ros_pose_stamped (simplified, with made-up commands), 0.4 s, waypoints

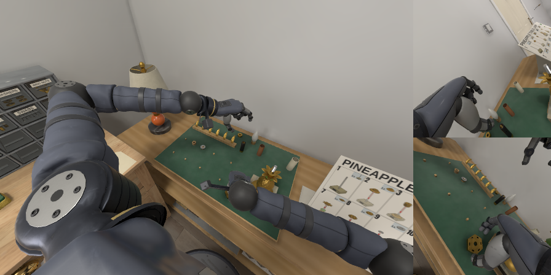R 379 138 52, 0 0 -100, 89 45 0, 55, tips 15 12 124, 23 82 125, 7 82 125, -10 40 66, -22 39 59. L 536 222 246, 40 -29 -87, -70 50 -50, 42, tips 15 -8 125, 15 -85 125, 6 -44 74, -10 -40 66, -21 -39 59. Base. Camera 113 51 611, 55 44 -71, 63 -78 0
right_pose: {position: {x: 0.3786, y: 0.1382, z: 0.0520}, orientation: {x: -0.526, y: -0.851, z: 0.001, w: 0.000}}
right_gripper: {position: 0.0547}
right_thumb: {thumb_x: 0.0153, thumb_y: 0.0123, thumb_z: 0.1242}
right_index: {index_x: 0.0233, index_y: 0.0820, index_z: 0.1255}
right_middle: {middle_x: 0.0067, middle_y: 0.0819, middle_z: 0.1253}
right_ring: {ring_x: -0.0099, ring_y: 0.0402, ring_z: 0.0659}
right_little: {little_x: -0.0216, little_y: 0.0393, little_z: 0.0592}
left_pose: {position: {x: 0.5358, y: 0.2219, z: 0.2464}, orientation: {x: -0.441, y: 0.859, z: -0.231, w: 0.116}}
left_gripper: {position: 0.0417}
left_thumb: {thumb_x: 0.0151, thumb_y: -0.0079, thumb_z: 0.1245}
left_index: {index_x: 0.0150, index_y: -0.0852, index_z: 0.1252}
left_middle: {middle_x: 0.0063, middle_y: -0.0440, middle_z: 0.0742}
left_ring: {ring_x: -0.0100, ring_y: -0.0403, ring_z: 0.0660}
left_little: {little_x: -0.0212, little_y: -0.0391, little_z: 0.0593}
base: {forward: 0.0000, left: 0.0000, turn_left: 0.000}

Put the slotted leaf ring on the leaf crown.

right_pose: {position: {x: 0.3803, y: 0.1381, z: 0.0254}, orientation: {x: -0.527, y: -0.850, z: 0.001, w: 0.000}}
right_thumb: {thumb_x: 0.0152, thumb_y: 0.0115, thumb_z: 0.1242}
right_index: {index_x: 0.0234, index_y: 0.0813, index_z: 0.1255}
right_middle: {middle_x: 0.0067, middle_y: 0.0812, middle_z: 0.1253}
right_ring: {ring_x: -0.0099, ring_y: 0.0401, ring_z: 0.0659}
right_little: {little_x: -0.0210, little_y: 0.0388, little_z: 0.0594}
left_pose: {position: {x: 0.5358, y: 0.2219, z: 0.2463}, orientation: {x: -0.441, y: 0.859, z: -0.231, w: 0.116}}
left_gripper: {position: 0.0411}
left_thumb: {thumb_x: 0.0150, thumb_y: -0.0080, thumb_z: 0.1245}
left_middle: {middle_x: 0.0063, middle_y: -0.0439, middle_z: 0.0749}
left_ring: {ring_x: -0.0100, ring_y: -0.0408, ring_z: 0.0652}
left_little: {little_x: -0.0209, little_y: -0.0391, little_z: 0.0593}
